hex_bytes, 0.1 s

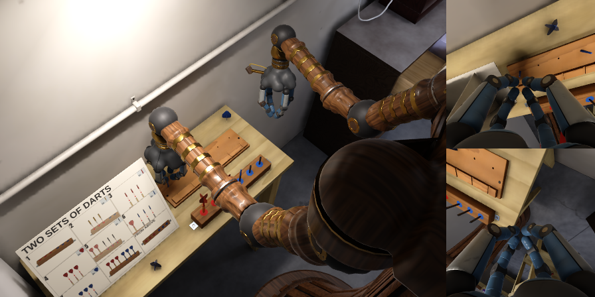R 231 1322 1017, -1 92 -39, 92 16 35, 14, tips 0 -16 179, 16 0 179, 0 17 179, -16 0 179. L -140 1329 754, -2 100 -4, 37 4 93, 16, tips 0 18 179, 18 0 179, 0 -18 179, -18 0 179. Base. Camera 1431, 3 84 54, 100 -3 0

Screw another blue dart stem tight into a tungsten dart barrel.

800800800800800800EDA8008008008008008008008008008008008007FB7FC841800800800EB7800800800800800800800800800800800800800800800
